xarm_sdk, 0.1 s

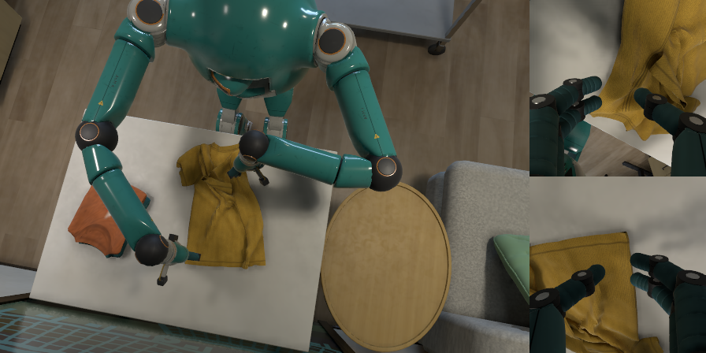R 638 -79 80, 2 10 -99, 0 -99 -10, 26, tips 0 -22 145, 12 21 147, -12 21 146. L 365 51 95, 3 -13 -99, 64 -76 12, 33, tips 0 26 146, 12 -25 147, -12 -24 147. Base. Camera 605 156 1179, -20 -4 -98, -17 99 -1
right.set_servo_cartesian([637.8, -79.1, 80.0, -174.0, -1.1, -0.3])
right.set_gripper_position(174)
right.move_thumb(0.0, -22.0, 145.4)
right.move_index(11.5, 20.9, 146.6)
right.move_middle(-11.5, 20.9, 146.2)
left.set_servo_cartesian([365.2, 51.5, 95.3, 173.1, 3.2, 39.8])
left.set_gripper_position(225)
left.move_thumb(0.0, 26.0, 145.9)
left.move_index(11.5, -24.5, 146.8)
left.move_middle(-11.5, -24.5, 146.5)
base.move(0.0, 0.0, 0.0)

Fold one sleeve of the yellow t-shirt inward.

right.set_servo_cartesian([637.8, -79.2, 80.0, -173.9, -1.1, -0.3])
right.set_gripper_position(172)
right.move_thumb(0.0, -22.3, 145.5)
right.move_index(11.5, 20.3, 146.3)
right.move_middle(-11.5, 20.7, 146.2)
left.set_servo_cartesian([371.7, 32.6, 94.2, 174.6, 2.8, 48.9])
left.set_gripper_position(223)
left.move_thumb(0.0, 26.1, 145.9)
left.move_index(11.5, -24.4, 146.7)
left.move_middle(-11.5, -24.1, 146.5)
base.move(0.0, 0.3, 0.0)
